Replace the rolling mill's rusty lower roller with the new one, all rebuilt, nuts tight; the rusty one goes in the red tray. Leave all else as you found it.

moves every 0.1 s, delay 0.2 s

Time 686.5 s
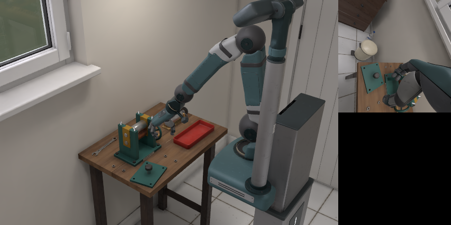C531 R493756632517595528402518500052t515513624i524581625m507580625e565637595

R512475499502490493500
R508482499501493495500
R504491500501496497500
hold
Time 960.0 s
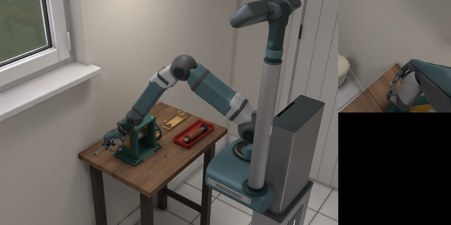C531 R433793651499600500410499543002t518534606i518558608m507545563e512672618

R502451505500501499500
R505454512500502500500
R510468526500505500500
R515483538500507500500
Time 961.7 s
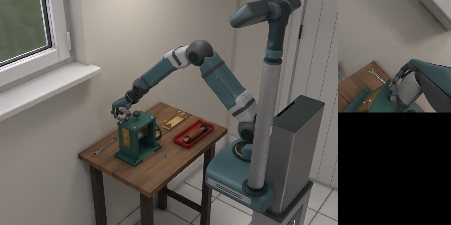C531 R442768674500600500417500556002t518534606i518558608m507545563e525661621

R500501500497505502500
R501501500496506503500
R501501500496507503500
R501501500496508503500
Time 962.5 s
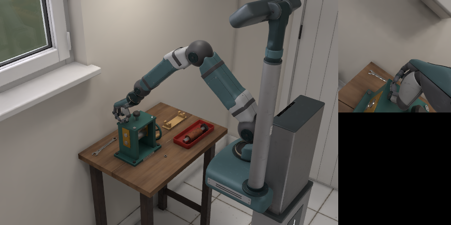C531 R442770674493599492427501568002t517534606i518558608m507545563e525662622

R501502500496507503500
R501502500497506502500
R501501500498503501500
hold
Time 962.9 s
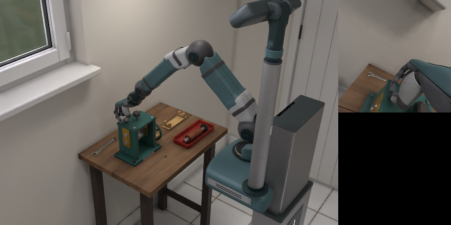C531 R442770673487598486435502576002t517534606i518558608m507545563e525661622

hold
Rt500501500i500497499
Rt499500500i500499500
Rt500498501i500502500
Rt500495501i500504500
Rt500495501i499505500
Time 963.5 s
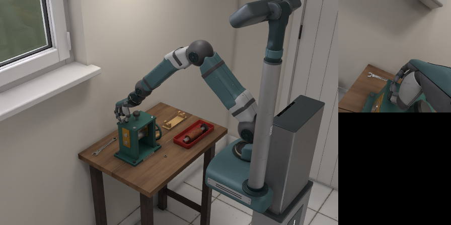C531 R442770673486598485437503578003t517534606i518558608m507545563e526661622

Rt500497499
Ri499503500m500499505
R500500500m500498507
R500500500501499500500i500501500m500498508
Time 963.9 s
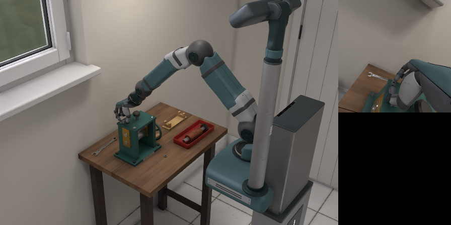C531 R442770673486598485437503577010t517529606i518563608m507545563e525662623

R500500500502497499500m500500506
R500500500503495498500
R499501500504493497500t501500501m499501502
R499501500504493497500m499500502
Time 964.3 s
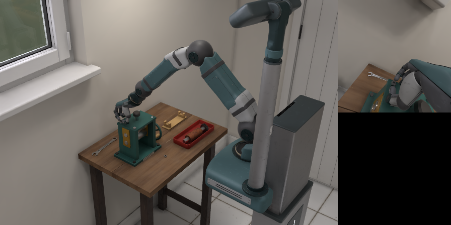C531 R442770673488598487435502576010t517529606i518565608m507543572e525661622

R500500500504493497500
R500500499504493497500m500500501
R499500499504493497500
R499501500504493498500
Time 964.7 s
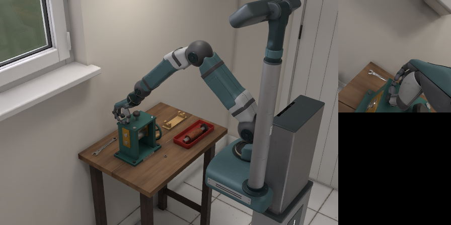C531 R442771674493599492427501568010t518529607i518565608m506543574e525662622

R499501500504494498500
R500500499504494497500
R500500499503494497500
R500500500503496498500
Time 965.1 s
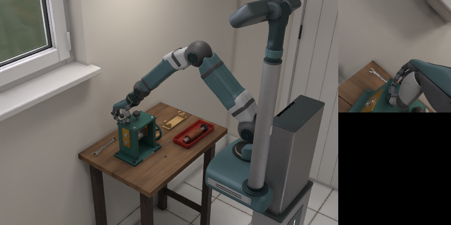C531 R442771674498600497421500561010t518529607i518565608m506543574e525662622

hold
R500500500
R500500499500500500500
hold
R500500500
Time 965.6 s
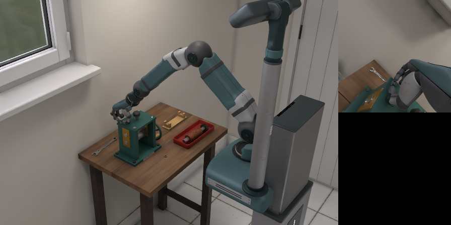C531 R442771674500600500417500556010t518529607i518565608m506543574e524662622

R499500500
R496499495500499500500
R494498490500498500500
R500498490
R507499494
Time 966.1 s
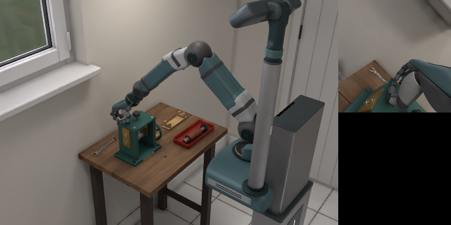C531 R442771673500600500417500556010t518529607i518565608m506543574e524662622

R509500499
R507502503500501500500
R504502505
R503501506
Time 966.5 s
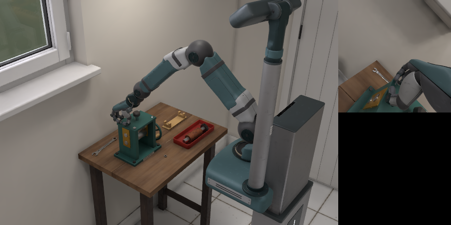C531 R443771670500600500416500555010t518529607i518565608m506543574e525661620

R504501506499501500500
R506501505499502500500i500497499
R506501503
R507500501500501500500i500496499
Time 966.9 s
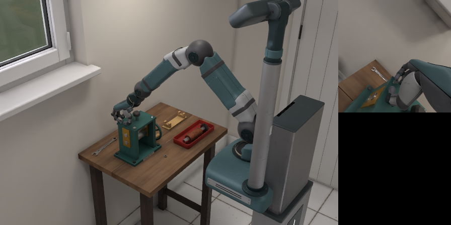C531 R444771672500600500417500556011t518529607i518567608m506543574e525661621

R506499502i500495499
R503499505500501500500
R493499509i501495498
R483499512
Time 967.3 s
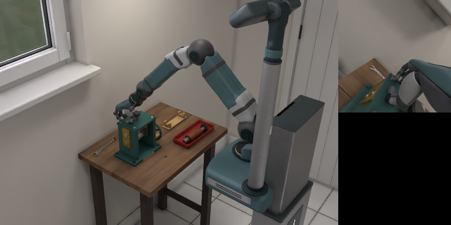C531 R446771674500600500418500557011t518529607i517567609m506543574e526660622

R484501508500499500500i500501500
R491502500
R496501495
R497500495500499500500t502501499
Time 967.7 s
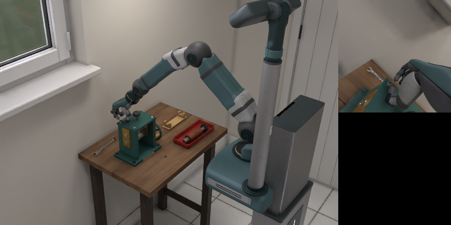C531 R441771677500600500418500558010t517528607i518563607m506543574e524664624

R496501495
R495500496500499500500t504502499
R493500498
R492500500501499500500t504503498
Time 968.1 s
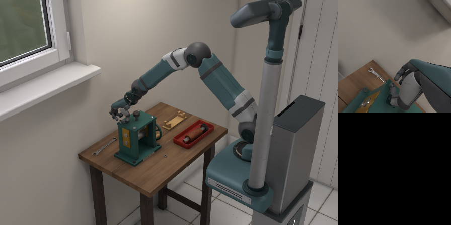C531 R441771675500600500418500557011t515528607i518564608m506543574e523664623

R493499499t502504497
R497498497500499500500
R508498491t499504498
R518499488t498503499
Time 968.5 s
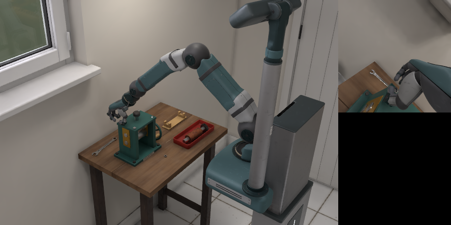C531 R438771673500600500416500555011t520528607i518564608m506543574e522664622

R516500492500501500500t498500501
R509501500t498498501
R504503505t499498501
R504502506500501500500
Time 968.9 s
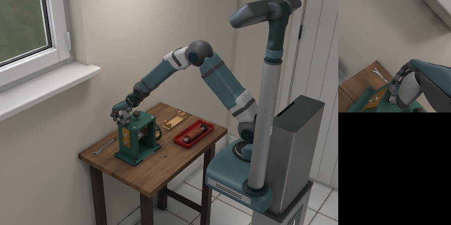C531 R443770670500600500416499555007t519532605i518565608m506543574e525661620

R505501506499502500500
R506501505
R506501503500501500500
R506500502500501500500i500496499
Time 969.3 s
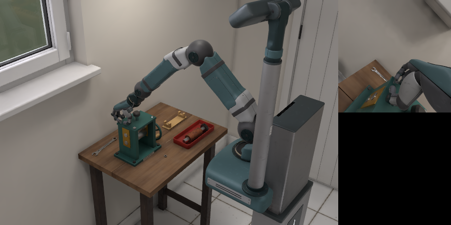C531 R444771672500600500417500556010t518530606i518567608m506543574e525661621

R506499502i500495499
R504499504500501500500
R493499509i500495498
R482499512
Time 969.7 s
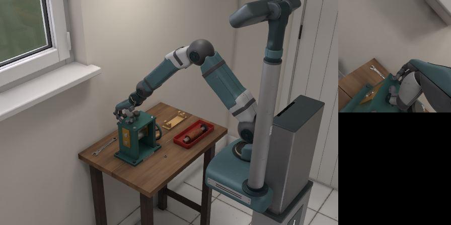C531 R446771674500600500418500557010t518530606i517567609m506543574e526660622

R483501508500499500500i500500499
R491502501i500502500
R496501495
R497500494500499500500t502500500i500501501
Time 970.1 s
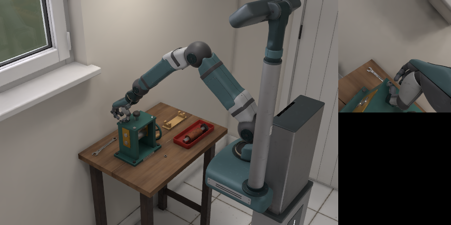C531 R441771677500600500418500558009t516529606i518563607m506543574e524664624

R496501495t504500500
R495500496500499500500t505501500
R493500497t506502500
R492500499501499500500t506503499
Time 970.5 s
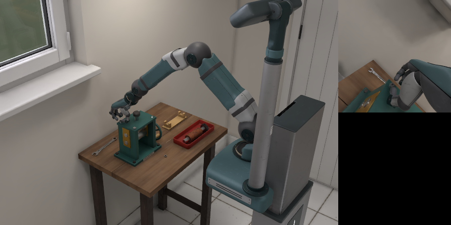C531 R441771675500600500418500557011t514528607i518565608m506543574e523664623

R493499500500499500500t503504498
R498498497500499500500
R509498491t499503498
R518499488t498502499
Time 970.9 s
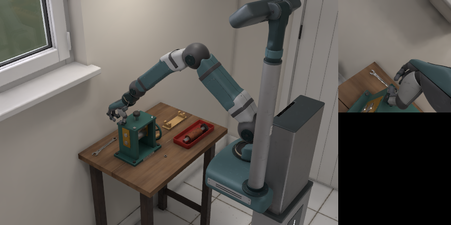C531 R438771674500600500417500555011t521528607i518565608m506543574e522664622

R517501493500501500500t497499500
R509502500
R504503504
R504502506
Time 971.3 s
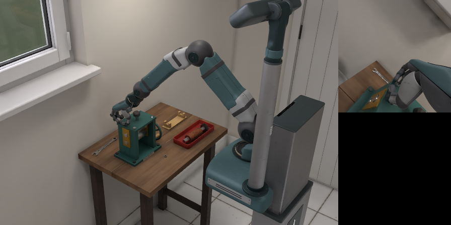C531 R443770670499600500417499555008t519531606i518565608m506543574e525661620

R506502507499502500500i499499500
R507502507
R507501504i500496499
R506500501500501500500
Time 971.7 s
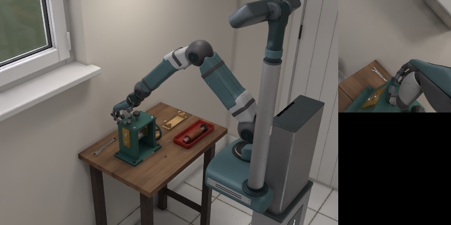C531 R444771672500600500417500556011t518530606i518567609m506543574e525661621

R505499502i500495498
R503499505500501500500
R493499509i501495498
R483499512i500497499
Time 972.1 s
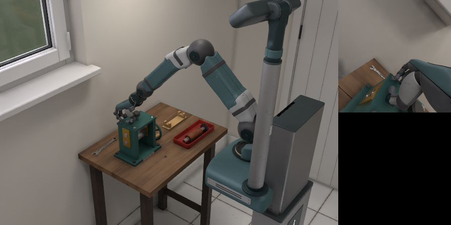C531 R446771674500600500418500557011t518529606i517566608m506543574e526660622

R483501508i500500501
R490502500500499500500i500502501
R496501495
R497500494500499500500
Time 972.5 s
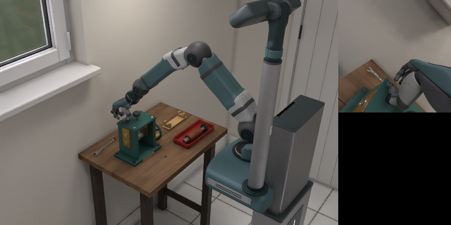C531 R441771677500600500418500558009t516529606i518562607m506543574e524664624

R496500494500499500500t504500500
R495500495t505501500
R493500498500499500500t506502499
R492500500t505503499
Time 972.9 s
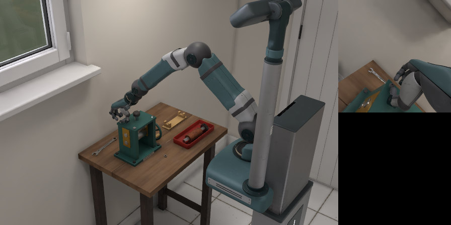C531 R441771675500600500418500557011t514528607i518564608m506543574e523664623

R494499500500499500500t502504498
R497498497
R504498493500499500500t499503498
R510499493t498502499
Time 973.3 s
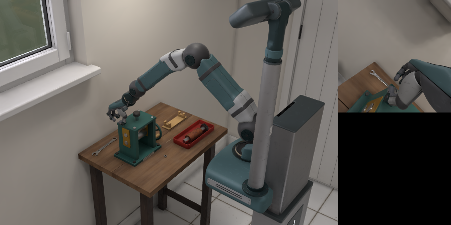C531 R438771674500600500417500555011t521528607i518564608m506543574e522664622

R511500500500501500500t498499500
R509501507500502500500t498498501
R505502506
hold
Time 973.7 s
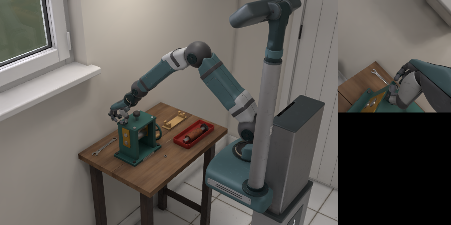C531 R441770672500600500417500555008t519531606i518564608m506543574e524662621

hold
hold
R496499495500499500500
R494498490500498500500
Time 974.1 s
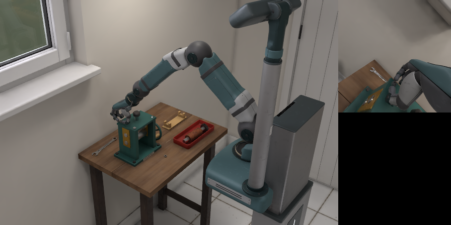C531 R442771674500600500417500556010t518529606i518564608m506543574e524662622

R500498490
R507500494
R509501499
R507502502500501500500
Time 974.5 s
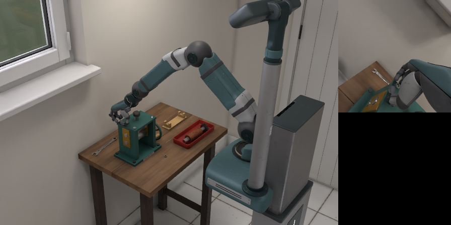C531 R442770670500600500416500555010t518529606i518564608m506543574e524662621

R504502505
R504501507500502500500i499499500
R505501508
R507501508499502500500
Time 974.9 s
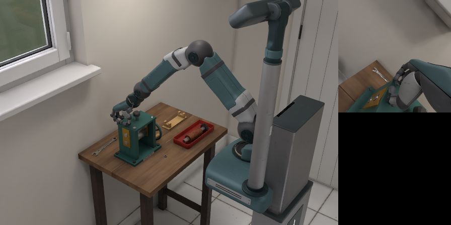C531 R443771670500600501416500555010t518529606i519565608m506543574e525661621

R507501504
R506500501500501500500i500496499
R506499502500501500500
R504499505i500495498
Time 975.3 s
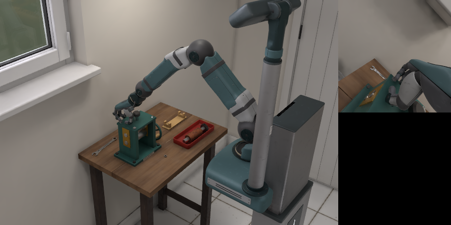C531 R445771673500600500418500557011t518529606i517567609m506543574e526661622

R493499509
R482499512
R483501508i500501500
R491502500500499500500
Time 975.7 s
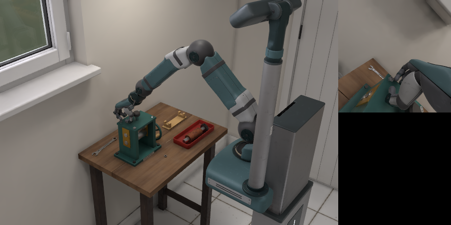C531 R444770676500600500418500558009t518529607i518563607m506543574e526661623

R495501496t501503499
R496501495
R496500495500499500500
R495500496t504503498
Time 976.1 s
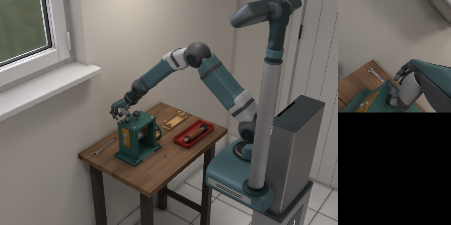C531 R441771676500600500418500557011t515528607i518564607m506543574e523664623

R493500498501499500500t505503498
R492499499
R492499499500499500500t504505497
R496498497t501505497
